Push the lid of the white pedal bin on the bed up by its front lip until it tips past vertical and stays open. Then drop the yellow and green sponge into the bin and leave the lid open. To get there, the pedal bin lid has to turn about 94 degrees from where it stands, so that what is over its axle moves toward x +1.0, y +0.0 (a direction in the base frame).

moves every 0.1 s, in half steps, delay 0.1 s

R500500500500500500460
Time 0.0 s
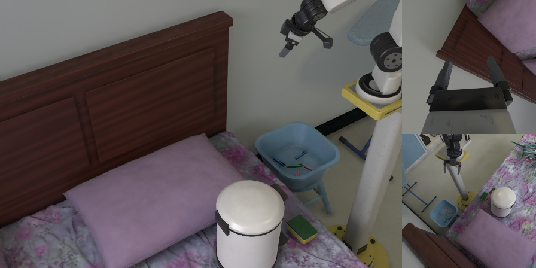C542 R557706578473585545470536412068

R499514494496506502460
R499534483488516503460
R497560470478528504462
R495582460470538507500
R494594454468544508500
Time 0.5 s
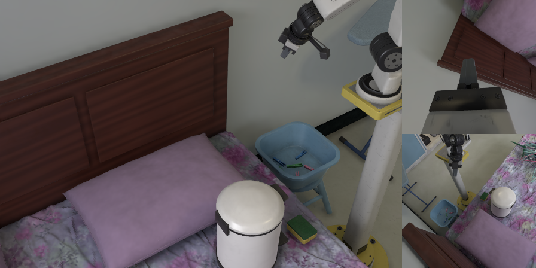C542 R557715574477589538456526414000

R497598451466546507500
R496598449464548508500
R495598447464548508500
R497598446464548508500
R499598445464550508500
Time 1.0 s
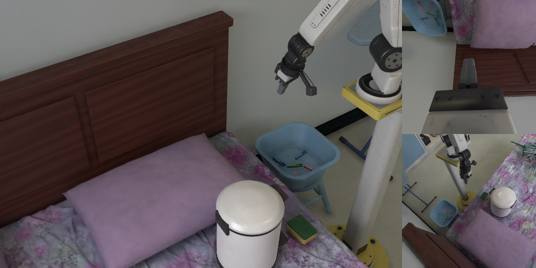C542 R555741561482597518423497437000

R499596445464550508500
R501594445464550508500
R504594446462550509500
R507594444460552509500
R512590444459552510500
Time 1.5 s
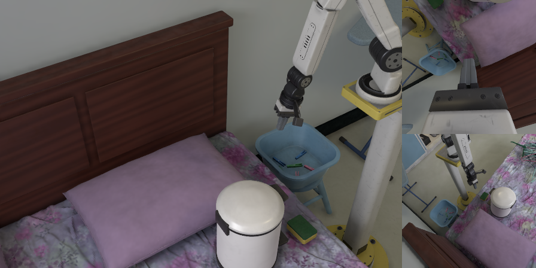C542 R555767546478597494404477482000

R517584446457552511500
R519576451457550511500
R521568455458548513500
R522564457458546513500
R523560459458546513500
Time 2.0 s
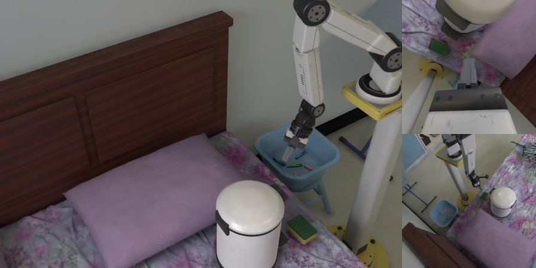C542 R560788533460587472412471537000

R524556462456544514500
R524552462453544513500
R522548466451542514500
R517542470451538514500
R512534474456530514500
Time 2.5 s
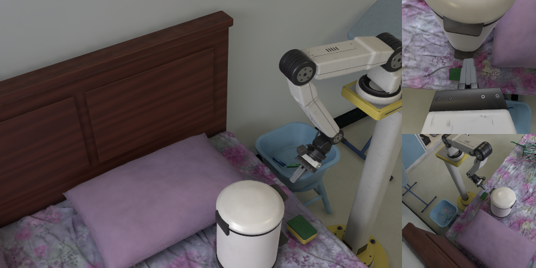C542 R566802523437567461437486577000

R507524481465522510500
R501514488478512506500
R499506494
R499502498498502501500
hold
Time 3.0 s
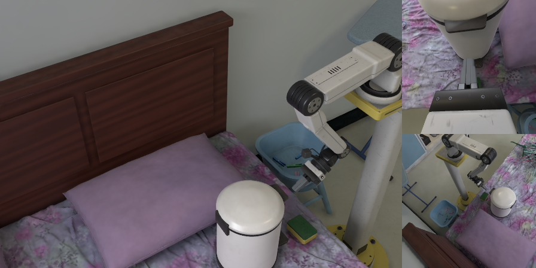C542 R567807520427553457449500586000

hold
hold
R484500490
R467502480
R455502474
R454498473
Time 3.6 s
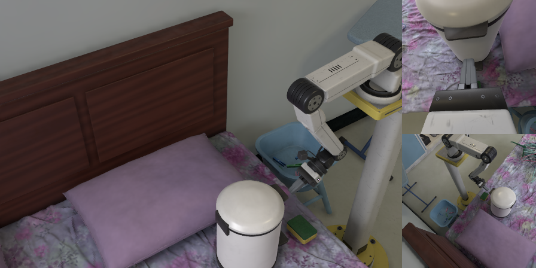C542 R563807517427553457449500586000

R463484477502500499500
R476470487
R489458494
R495450498501500497500
R491436495
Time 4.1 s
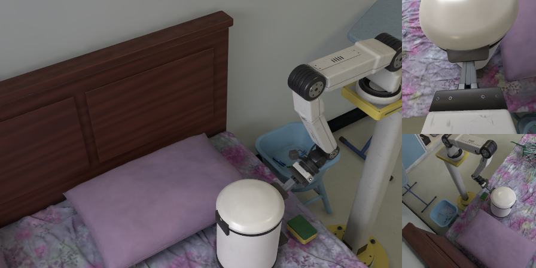C542 R556800513427554458449500586000

R488424492502500499500
R479414488501500497500
R471406485503500497500
R461406478503502497500
R455410474503502497500
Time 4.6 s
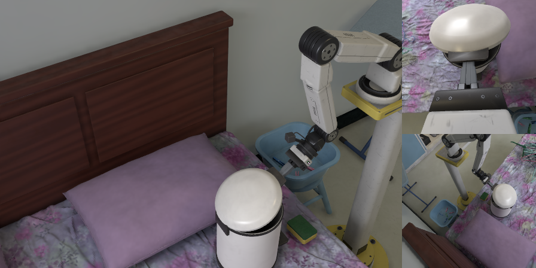C542 R551779511429557459449500586000

R448416469503500497500
R440420466503500497500
R433428460500500496500
R428436458500500496500
R423446456503500497500
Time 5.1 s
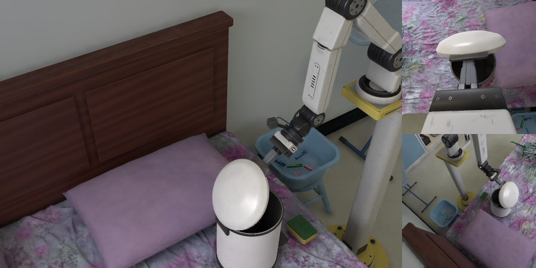C542 R536758502431561460450500587000

R419454454503500497500
R416464451503500497500
R416474451503500497500
R423486456503500497500
R435494464501500497500
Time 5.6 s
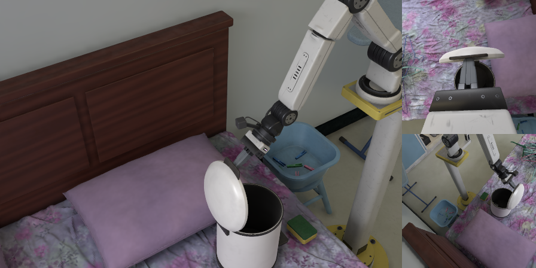C542 R514748490433564462450500587000

R453500473501500497500
R469500481
R484500490
hold
hold
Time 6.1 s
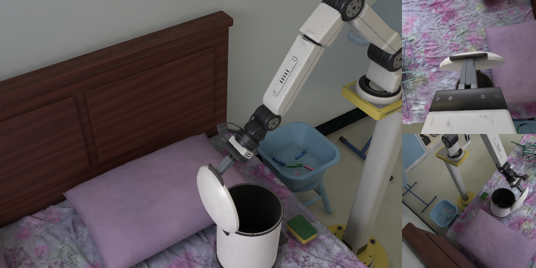C542 R504747484434565462450500587000

hold
R518506511497506497540
R540512521493514494540
R561526527491522491540
R575538529490528487540
R584552530490530487526
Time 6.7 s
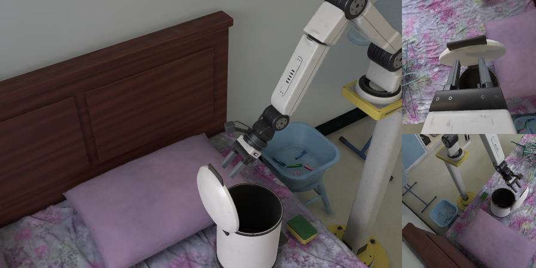C542 R512750488433566465458505591041

R586560529490532487500
R582568526491532489500
R582568524493532490500
R581572522495532489500
R580572520495532489500
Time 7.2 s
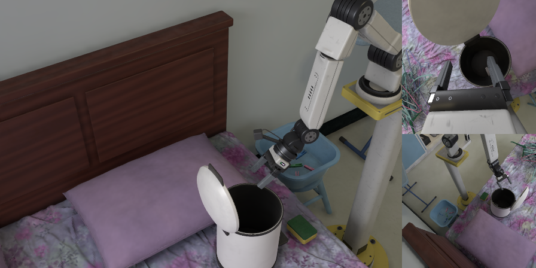C542 R534766495433571479487517598067

R578574521495532489500
R578576521496532491500
R574578521498532490500
R571580520498532490500
R569582521496534491500
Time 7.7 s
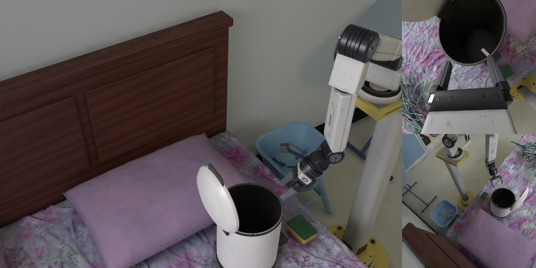C542 R555786500436576496518520596067

R565584523497534493500
R560588525498534492500
R556592525498534492500
R551594525497534493500
R547594525497534493500
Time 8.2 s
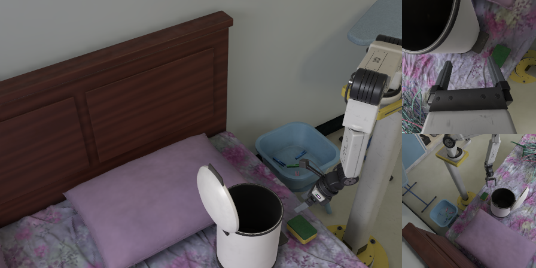C542 R571809506442581513548520585067

R543596526497536493500
R541598527497536493500
R539594526495534494500
R536586525496530495500
R529566520497524497500
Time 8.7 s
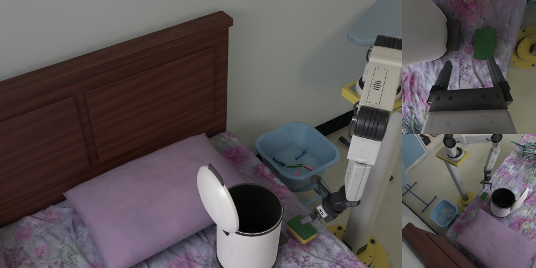C542 R583834513454584527574520565067

R519546513498516496500
R509522505498508496500
R503508501
hold
hold
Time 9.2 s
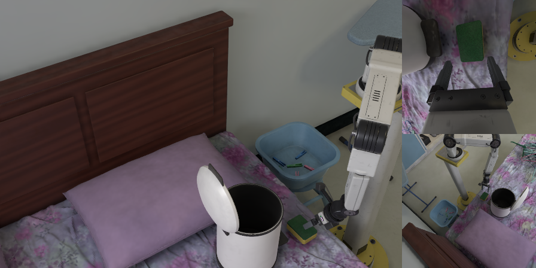C542 R587845516460586531582519554067

hold
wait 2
R489524514
R479548527501498502500
R478556530
R483548521
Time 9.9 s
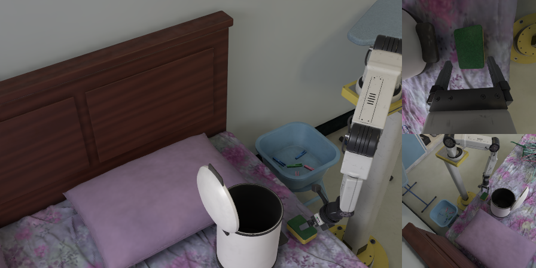C542 R585851520459586531581519555067

R484530509
R486514498501500497500
R489510496509500487500
R493514499516500477500
R494526507514500478500
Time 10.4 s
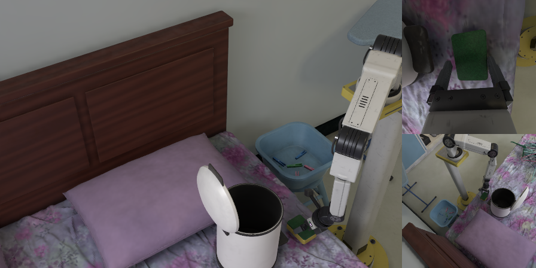C542 R581858521464586535582512556068

R493534514509500485500
R495526513505498491500
hold
hold
hold
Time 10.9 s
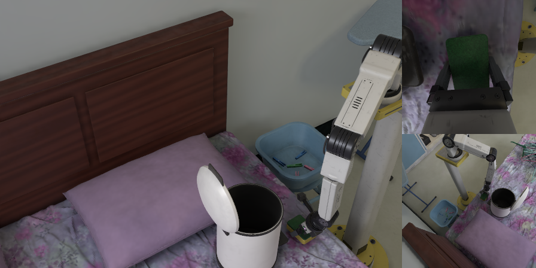C542 R580863523473587540582500557067

R500498500500500500497
hold
R500498500500500500497
R500496500
R500496500500500500497
R502494499
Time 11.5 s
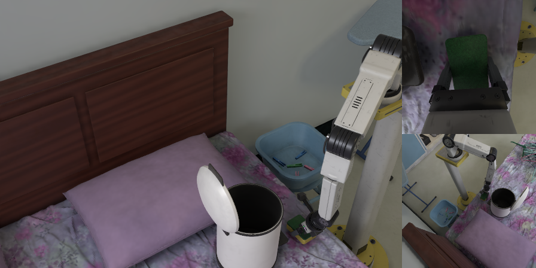C542 R580863523473587540582500557062

R503486501502496499497
R503472501504492498500
R502452499505488497497
R500432500505484497500
R496414500505478497500
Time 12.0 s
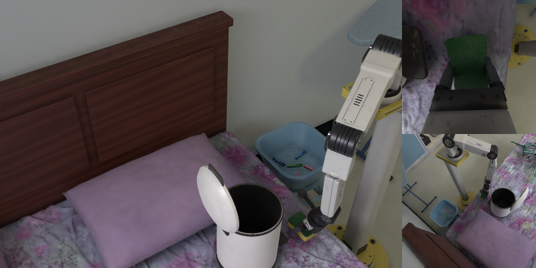C542 R581856523471587540579498561056

R492400502505476497500
R488394499505474497500
R484394499505474497500
R481394498504472498500
R477394497502472499500
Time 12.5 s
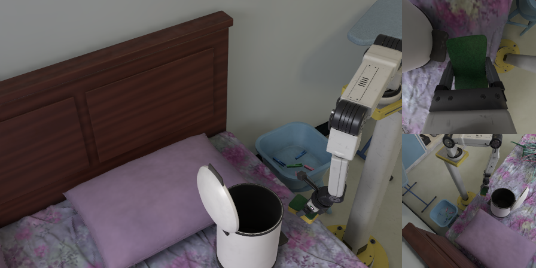C542 R578831523465586537564493576055

R473396495499472498500
R467398491499470498500
R461402487498468501500
R454408482496466502500
R442424474494464501500
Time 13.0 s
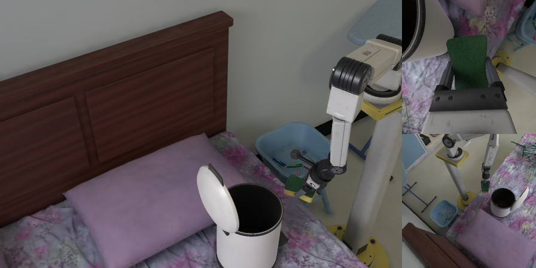C542 R571803521457587526541493591055

R431444466493464499500
R425466457493464499500
R421482453495464498500
R418496452494464496500
R418510452494464496500
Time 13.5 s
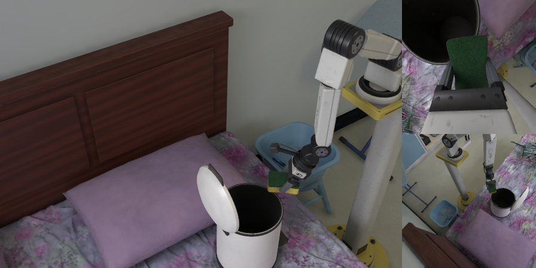C542 R553790512453588506509498600055

R424528454497464495500
R430542457499464494500
R444556464500466496500
R458562475502470495500
R472554482503478497500
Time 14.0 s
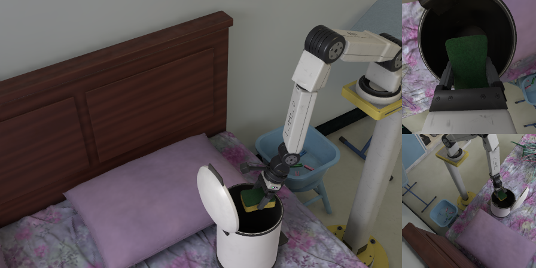C542 R534798501458590489477501597055

R482540489501486497500
R493522494502492499500
hold
R500500500500500500500
hold
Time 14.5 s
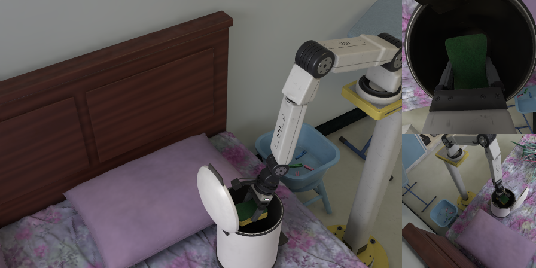C542 R529807498462591486465500594055

hold
R500498500500500500512
hold
hold
hold
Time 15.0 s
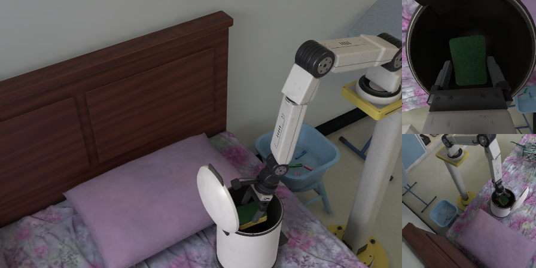C542 R529807498462591486465500594067

R500498500
R502486499498500501500
R504470500
R509448505
R515428509499500503500
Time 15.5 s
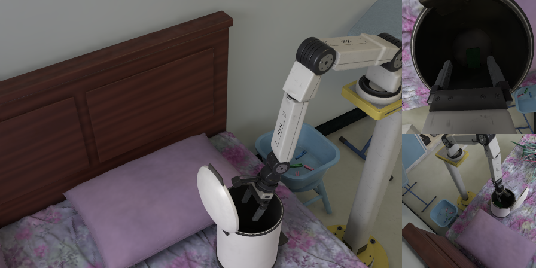C542 R530804498461591485465501594067

R525418515
R533416520
R539422522500498500500
R540432521
R535450519
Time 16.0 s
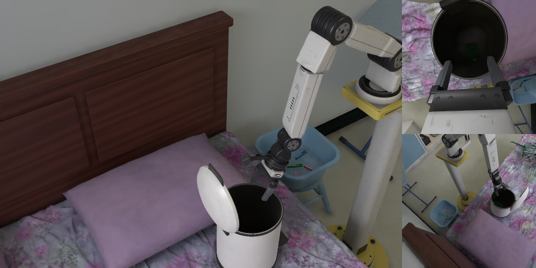C542 R537784502460590484464501593067

R525468515
R512486508
R503496503
hold
hold
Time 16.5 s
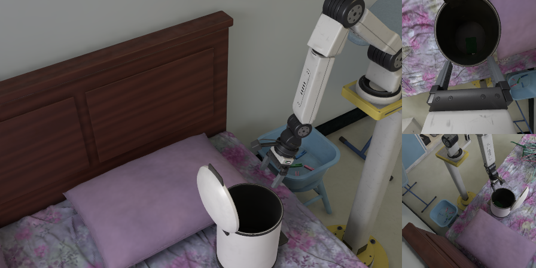C542 R542776505461590484464501593067

hold
hold
hold
hold
hold
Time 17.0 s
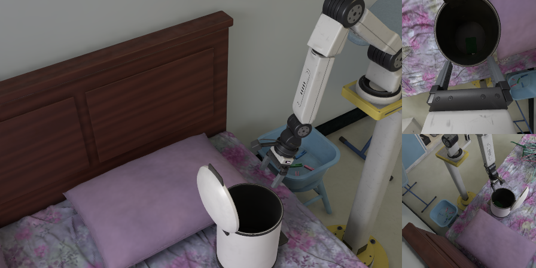C542 R542776505461590484464501593067

hold
hold
hold
hold
hold
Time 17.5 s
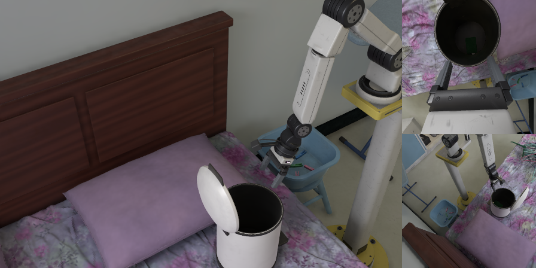C542 R542776505461590484464501593067

done
